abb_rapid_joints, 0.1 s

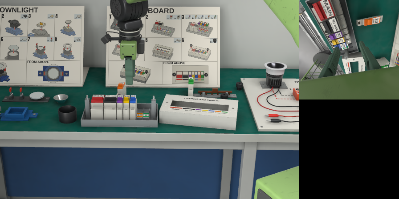R joints -10 51 94 0 35 -50, 915 146 116, 0 0 -100, 86 -51 0, 55. Torso joints 736. Base. Camera -427 755 744, 81 -41 -43, -45 -89 0
MoveAbsJ [-9.7,51.1,94.1,0.2,34.8,-49.6], vmax, fine, tool0;
g_MoveTo 55.2;
Set_torso [736.3];
Set_base [0.0,0.0,0.0];

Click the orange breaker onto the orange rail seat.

MoveAbsJ [-8.8,53.9,86.0,0.1,40.0,-47.5], vmax, fine, tool0;
Set_base [-0.1,0.0,0.0];
